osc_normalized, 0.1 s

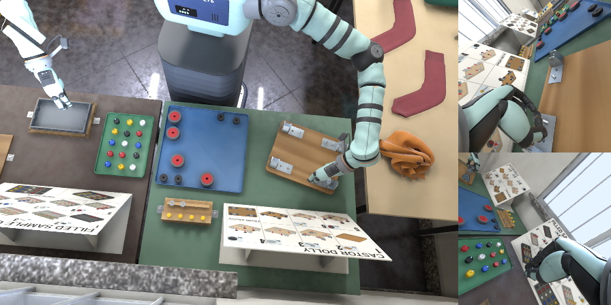R 470 -298 220, 14 10 -98, 81 57 17, 0, tips 12 34 104, 18 42 105, 4 41 105. L 454 496 43, 0 -1 -100, -67 74 -1, 6, tips 15 -26 90, 15 -51 91, 5 -38 53. Base. Camera 794 206 1065, -33 -2 -94, -22 97 6

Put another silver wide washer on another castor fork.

[0.000, 0.000, 0.000, 0.000, 0.000, 0.000, 1.00, 0.000, 0.000, 0.000, 0.000, 0.000, 0.000, 0.000, 0.000, 0.000, -0.002, 0.001, -0.007, 0.000, 0.000, 0.000, 1.00, 0.000, 0.000, 0.000, 0.000, 0.000, 0.000, 0.000, 0.000, 0.000, 0.000, 0.000, 0.000]
